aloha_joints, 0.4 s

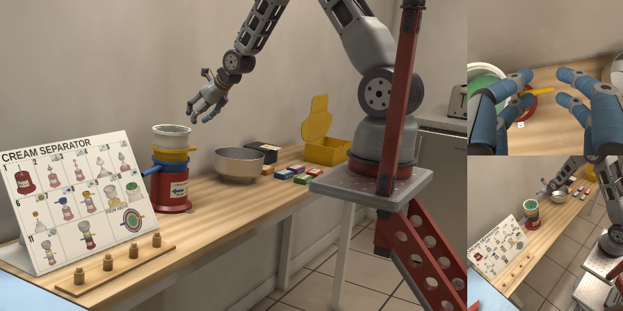R joints 10 35 115 -3 -10 93, 809 -115 286, 63 -11 -77, -18 -98 -1, 28, tips 18 -22 147, 18 22 147, -18 22 146, -18 -22 146. Torso joints 582. Base. Camera -212 1382 624, 49 -84 -25, -85 -52 8
[0.178, 0.613, 2.008, -0.044, -0.167, 1.622, 0.22, 0.018, -0.022, 0.147, 0.018, 0.022, 0.147, -0.018, 0.022, 0.146, -0.018, -0.022, 0.146, 0.582, 0.000, 0.000, 0.000]

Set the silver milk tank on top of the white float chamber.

[0.316, 0.726, 1.948, -0.006, -0.264, 1.585, 0.22, 0.018, -0.022, 0.147, 0.018, 0.022, 0.147, -0.018, 0.022, 0.146, -0.018, -0.022, 0.146, 0.582, 0.000, 0.000, 0.000]
